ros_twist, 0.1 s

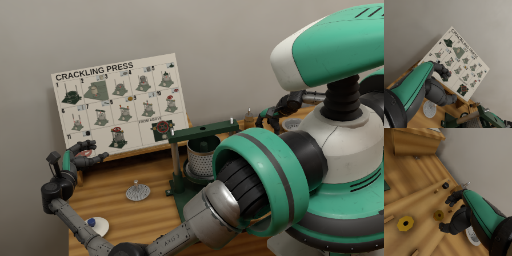R 539 -282 65, 0 1 -100, 100 7 0, 55, tips 15 12 124, 24 82 125, 6 82 125, -10 40 66, -22 39 60. L 589 330 251, 17 -98 -14, -99 -17 0, 53, tips 14 -13 125, 23 -80 126, 6 -81 126, -10 -40 66, -21 -39 60. Base. Camera -428 589 977, 72 -41 -56, -54 -84 -7

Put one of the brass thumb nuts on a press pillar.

right_twist: {linear: {x: -0.012, y: 0.016, z: -0.067}, angular: {x: 0.00, y: 0.00, z: 0.00}}
right_gripper: {position: 0.047}
right_thumb: {thumb_x: 0.005, thumb_y: 0.037, thumb_z: -0.005}
right_index: {index_x: 0.000, index_y: 0.000, index_z: 0.000}
right_middle: {middle_x: 0.000, middle_y: 0.000, middle_z: 0.000}
right_ring: {ring_x: 0.000, ring_y: 0.000, ring_z: -0.010}
right_little: {little_x: 0.000, little_y: 0.000, little_z: 0.000}
left_twist: {linear: {x: 0.000, y: 0.000, z: 0.000}, angular: {x: 0.00, y: 0.00, z: 0.00}}
left_gripper: {position: 0.053}
left_thumb: {thumb_x: 0.000, thumb_y: 0.000, thumb_z: 0.000}
left_index: {index_x: 0.000, index_y: 0.000, index_z: 0.000}
left_middle: {middle_x: 0.000, middle_y: 0.000, middle_z: 0.000}
left_ring: {ring_x: 0.000, ring_y: 0.000, ring_z: 0.000}
left_little: {little_x: 0.000, little_y: 0.000, little_z: 0.000}
cmd_vel: {linear: {x: 0.000, y: 0.000}, angular: {z: 0.00}}
